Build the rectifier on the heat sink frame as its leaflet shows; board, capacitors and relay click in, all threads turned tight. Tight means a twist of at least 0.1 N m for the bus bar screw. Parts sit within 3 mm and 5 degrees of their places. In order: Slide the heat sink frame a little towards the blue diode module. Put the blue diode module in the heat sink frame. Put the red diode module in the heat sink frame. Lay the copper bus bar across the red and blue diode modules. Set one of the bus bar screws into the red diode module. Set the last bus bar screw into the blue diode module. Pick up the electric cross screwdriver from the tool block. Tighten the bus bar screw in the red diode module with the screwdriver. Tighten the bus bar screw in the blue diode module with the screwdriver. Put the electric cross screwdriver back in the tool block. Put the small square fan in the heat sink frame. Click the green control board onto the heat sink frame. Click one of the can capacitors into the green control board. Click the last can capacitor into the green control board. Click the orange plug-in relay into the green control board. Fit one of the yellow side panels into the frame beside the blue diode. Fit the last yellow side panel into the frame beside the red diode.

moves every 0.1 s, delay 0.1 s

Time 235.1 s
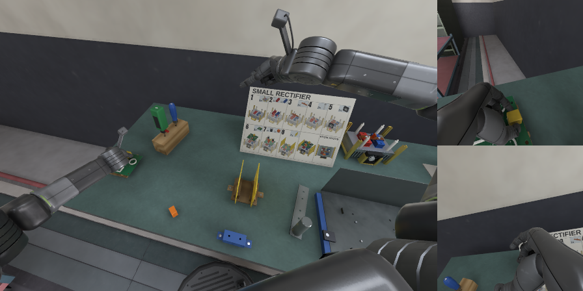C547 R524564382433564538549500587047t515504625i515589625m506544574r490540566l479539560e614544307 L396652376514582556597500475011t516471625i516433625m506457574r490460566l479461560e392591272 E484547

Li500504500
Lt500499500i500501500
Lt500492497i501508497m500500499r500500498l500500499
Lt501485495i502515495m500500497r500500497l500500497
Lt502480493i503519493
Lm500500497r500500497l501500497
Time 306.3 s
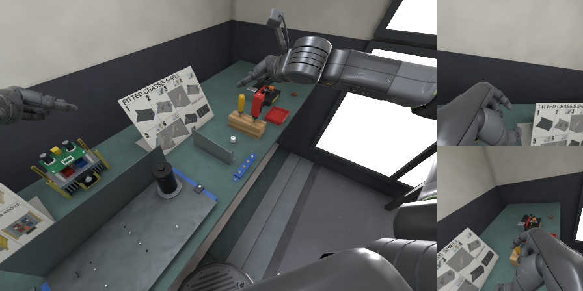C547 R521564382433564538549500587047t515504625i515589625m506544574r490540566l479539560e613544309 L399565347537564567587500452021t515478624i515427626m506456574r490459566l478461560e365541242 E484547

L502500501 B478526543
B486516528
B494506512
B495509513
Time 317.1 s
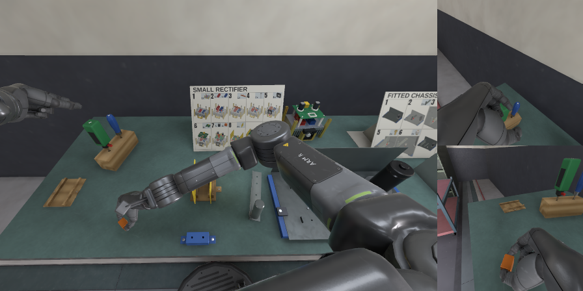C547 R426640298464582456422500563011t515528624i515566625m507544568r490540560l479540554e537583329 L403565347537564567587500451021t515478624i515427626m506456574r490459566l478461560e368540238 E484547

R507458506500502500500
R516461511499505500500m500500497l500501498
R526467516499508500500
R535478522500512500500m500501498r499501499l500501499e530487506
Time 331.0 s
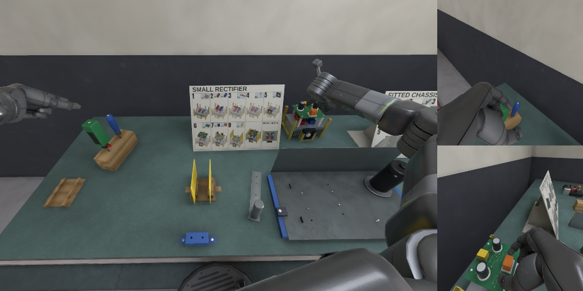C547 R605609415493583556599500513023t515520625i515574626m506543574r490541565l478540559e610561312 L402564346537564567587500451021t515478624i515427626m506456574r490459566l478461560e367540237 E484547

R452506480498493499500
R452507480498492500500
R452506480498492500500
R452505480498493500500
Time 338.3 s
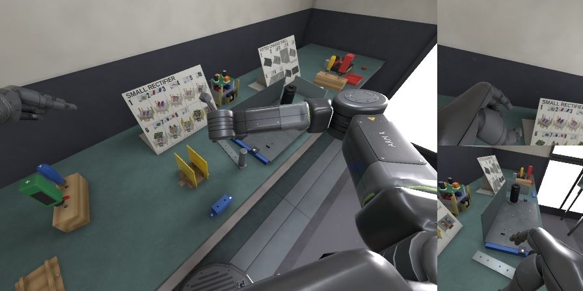C548 R507614370474589538581499558096t515488623i524606624m506606625r490540566l479539560e574562330 L399564346537564567587500451021t515478624i515427626m506456574r490459566l478461560e363541234 E484547

hold
hold
hold
hold
hold
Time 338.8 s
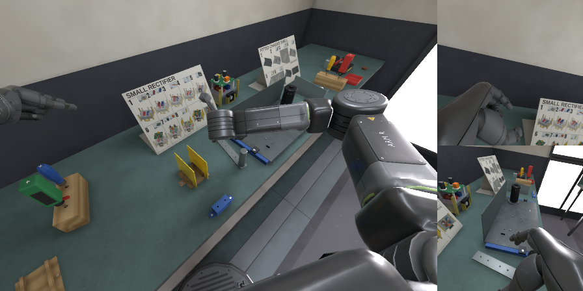C548 R507614370474589538581499558096t515488623i524606624m506606625r490540566l479539560e574562330 L399564346537564567587500451021t515478624i515427626m506456574r490459566l478461560e363541234 E484547

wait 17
R496502500t500502501i500499500m500499500
R486503495499498500500t500512502i500494501m500494500
R473504490499496499500t500517501i500489501m500488500e483495505
R463506486499495499500i500486500m500488500e472491507
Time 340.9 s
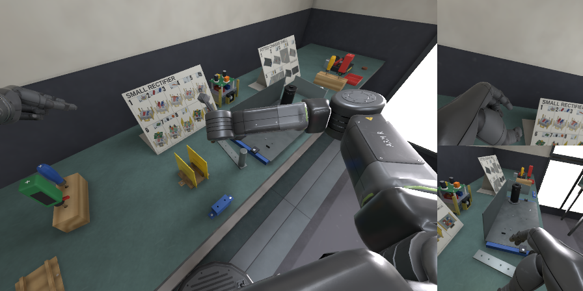C548 R505614369473589537581499559096t515491624i524603625m506605625r490540566l479539560e572562331 L399564346537564567587500451021t515478624i515427626m506456574r490459566l478461560e363541234 E484547

R456506483498495499500t500509500i500488500m500488500e468492507
R455506482498494499500t500510500i500488500m500488500e464490505
R458507483498494499500t500514500i500487500m500488500e467492503
R468510488t500513500i500488500m500488500
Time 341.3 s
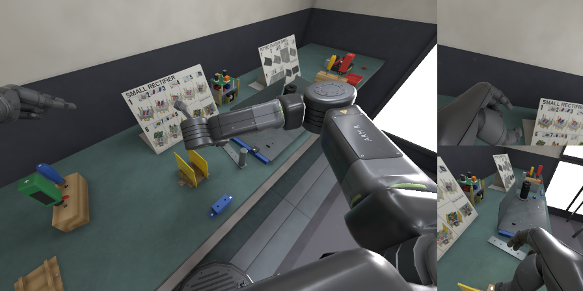C548 R488616362472590533576499565065t515508625i524587625m506588625r490540566l479539560e556559334 L399564346537564567587500451021t515478624i515427626m506456574r490459566l478461560e363541234 E484547

R479515493499498499500t500510500i500488500m500488500
R490510498t500509500i500488500m500488500
Rt500509500i500490500m500488500
Rt500502500i500498500m500498500l500500499
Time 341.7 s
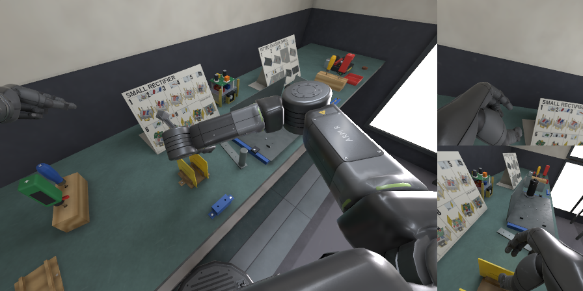C548 R479620358472591531573499568035t515522625i524571625m506573625r490540566l479539560e547560334 L400563346537564567587500451021t515478624i515427626m506456574r490459566l478461560e364541234 E484547

Ri500499500m500499500l500501500
Rt500500499m500499500l500500501
Rt501505499i500497499m500496499r500500499l500500499
R497501501t500502500i500498500m500498500r500500501l500499500
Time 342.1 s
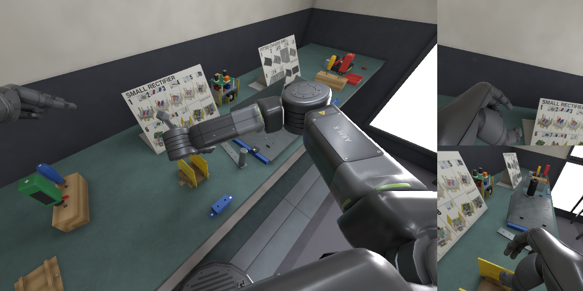C548 R479620358472591531573499568028t515525624i524567625m506568625r490540566l479539560e547560334 L400563346537564567587500451021t515478624i515427626m506456574r490459566l478461560e363541234 E484547

R496501501t500501500i500499500r500501500
Rt500502500i500499500m500499500r500501498l500500499
Rt500499500i500501500m501500500r499500500l500501500
Rt500503500i500498500m500498500r500500499l500501499
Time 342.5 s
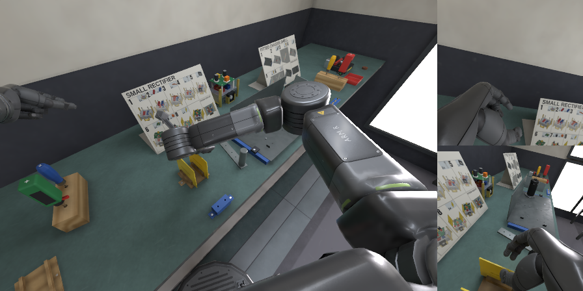C548 R478620358472591531573499568022t515529624i524565625m506566625r490541565l478539559e546560334 L400564346537564567587500451021t515478624i515427626m506456574r490459566l478461560e363541234 E484547

Rt500500501i500500501m500499500r500500501l500500501
R499504501t500502500i500499500
R500511501499499501500t500499500
R500517502
R500519503i500501500
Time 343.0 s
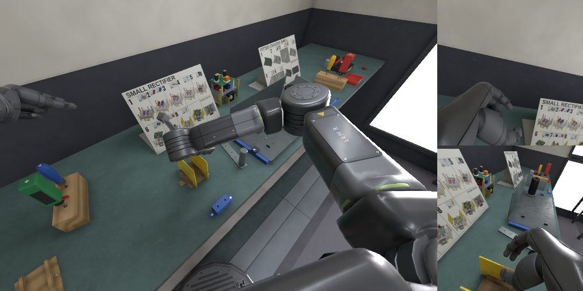C548 R478622358470591530572501569020t515529624i524564625m506565625r490541566l478539560e547561334 L400563346537564567587500451021t515478624i515427626m506456574r490459566l478461560e363541234 E484547

R498517502
R497514502
R498512502
hold
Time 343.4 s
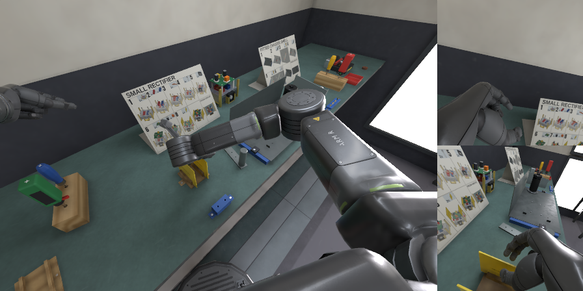C548 R478629359470591530573501569021t515529624i524565625m506565625r490541566l478539560e546564333 L400563346537564567587500451021t515478624i515427626m506456574r490459566l478461560e363541234 E484547

hold
hold
Rt500504500i500496500m500496500
Rt500505500i500495500m500495500
Ri500495500m500495500
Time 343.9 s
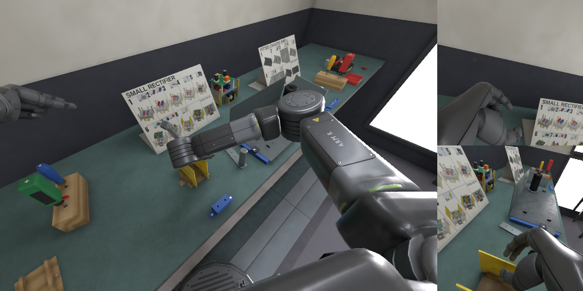C548 R478630358470591530572501569018t515530624i524563625m506563625r490541566l478539560e546565333 L400563346537564567587500451021t515478624i515427626m506456574r490459566l478461560e363541234 E484547

Rt500504500i500495500m500495500
Rt500504500i500495500m500495500
Rt500504500i500495500m500495500
Rt500504500i500495500m500495500
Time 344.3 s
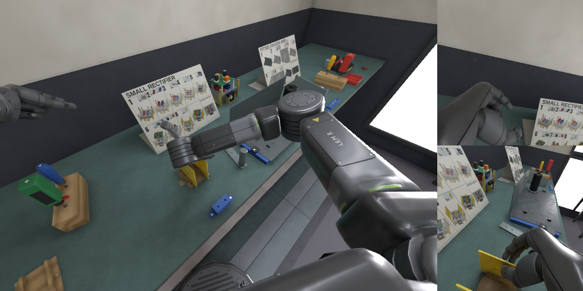C548 R478630359470591530572501569006t515536624i524557626m506556625r490541566l478539560e546565333 L400563346537564567587500451021t515478624i515427626m506456574r490459566l478461560e363541234 E484547

Rt500504500i500495500m500495500
Rt500504500i500496500
Rt500506498i499497498m500498498
Rt501513495i498495497m499495496r500500498l501501498
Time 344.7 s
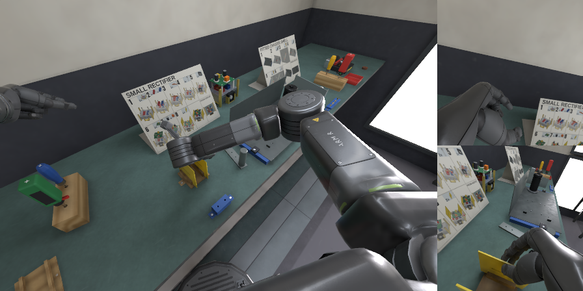C548 R478629359470591530572501569000t515537625i524553626m507553626r490541566l478539560e546565333 L400563346537564567587500451021t515478624i515427626m506456574r490459566l478461560e363541234 E484547

Rt502520491i497492496m499492495r500500497
R498497501l501501497
R498485500t502518493i498490497m499491496r500500497
R501474501i498490496r500500497l500500498
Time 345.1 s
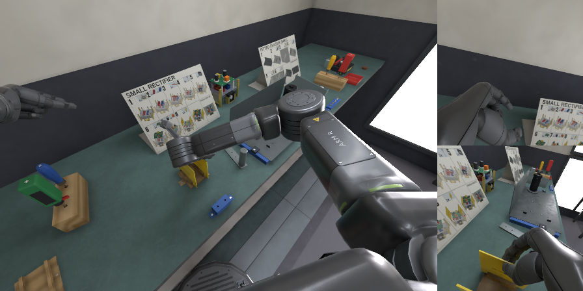C548 R478628358470591530572501569000t515540624i523553625m506553625r490541563l479540557e546565333 L400564346537564567587500451021t515478624i515427626m506456574r490459566l478461560e363541234 E484547

R508468504l500500498
R516466507i498491496r500500497l500500498
R523467508500501500500
R527469509r500501497l500501498
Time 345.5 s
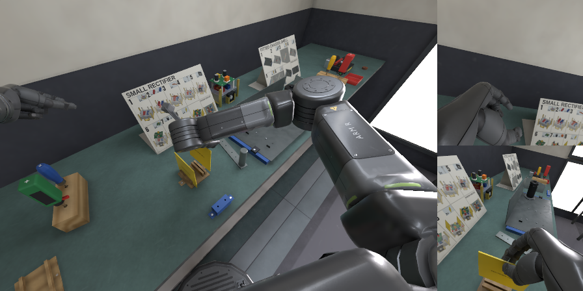C548 R483613360470590530573501569000t515539624i523552625m506552625r490541560l479540554e552557334 L400563346537564567587500451021t515478624i515427626m506456574r490459566l478461560e363541234 E484547

R528471510
R525474510
R518480508r500501498l500501498
R511487505
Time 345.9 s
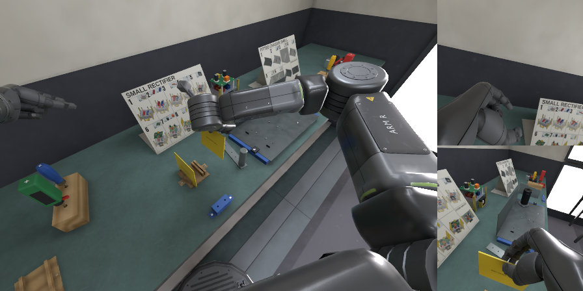C548 R495601364470590531573501568000t515539624i523552625m506552625r490541557l478541553e565549332 L400563346537564567587500451021t515478624i515427626m506456574r490459566l478461560e363541234 E484547

R505494503
R501498502
hold
hold
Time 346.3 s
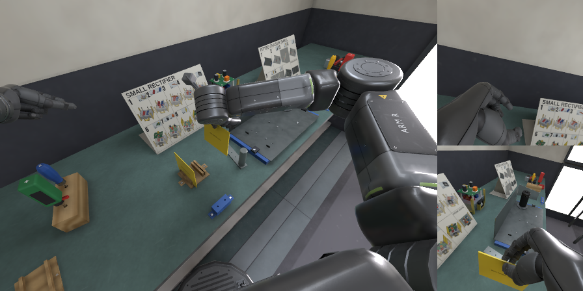C548 R498598365470591531573501568000t515539624i523552625m506552625r490542556l478542551e569547331 L399564346537564567587500451021t515478624i515427626m506456574r490459566l478461560e363541234 E484547

R499502501
B500497503
B500492508
B500485515
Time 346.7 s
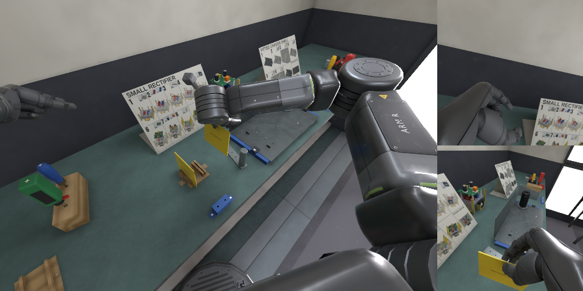C548 R498598365471591531573501568000t515539624i523552625m506552625r490542556l478542551e570547331 L400564346537564567587500451021t515478624i515427626m506456574r490459566l478461560e363541234 E484547

B500478521
B501471527
B501465533
B500459539
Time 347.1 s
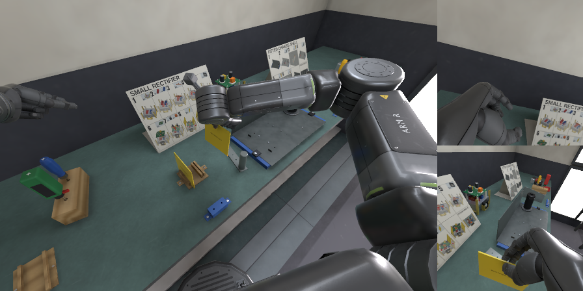C547 R498598365470590531573501568000t515539624i523552625m506552625r490542556l478542551e569547331 L400563346537564567587501451021t515478624i515427626m506456574r490459566l478461560e361541236 E484547

B500454545
B502450549
B503447552
B503442556
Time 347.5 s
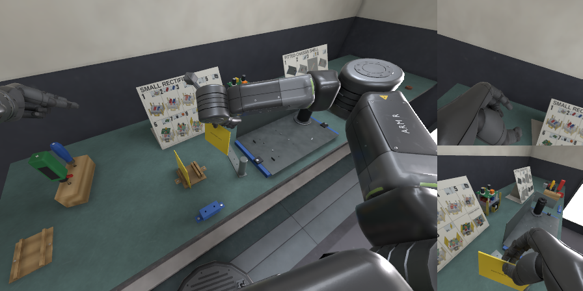C547 R500597367471590531573500568000t515539624i523552625m506552625r490542556l478542551e572547333 L401564348538564567587500451021t515478624i515427626m506456574r490459566l478461560e364540242 E484547

B504438561
B504436563
B504435565
B504434565
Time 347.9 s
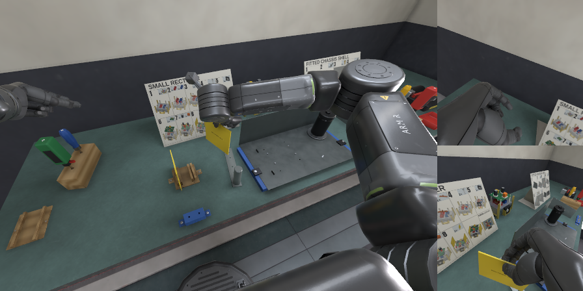C547 R499598368471591531573501568000t515539624i523552625m506552625r490542556l478542551e570547331 L401564349537565567587500451021t515478624i515427626m506456574r490459566l478461560e361540242 E484547

B504434565
B504434566
B504435565
B503436562
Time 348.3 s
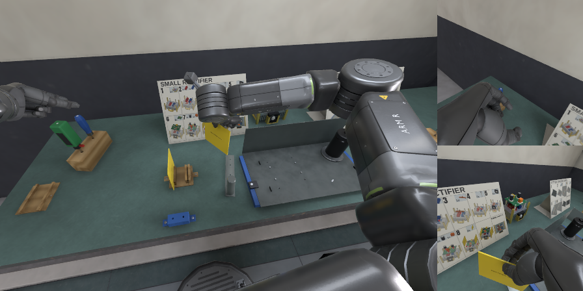C547 R499598367471591531573500568000t515539624i523552625m506552625r490542556l478542551e570547332 L400563348537564567587500451021t515478624i515427626m506456574r490459566l478461560e362540242 E484547

B503438560
B502442558
B502446554
B502450550
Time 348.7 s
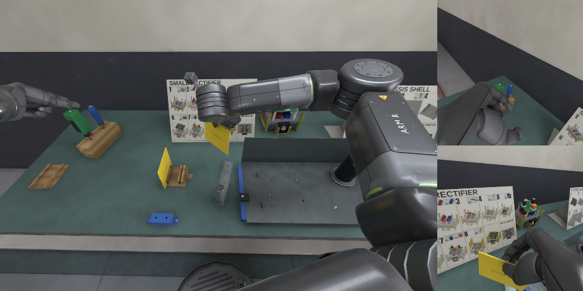C547 R498598368470590531573501568000t515539624i523552625m506552625r490542556l478542551e568547332 L400563349537564567587501451021t515478624i515427626m506456574r490459566l478461560e360540241 E484547

B503454546
B504460541
B502466533
B500472527
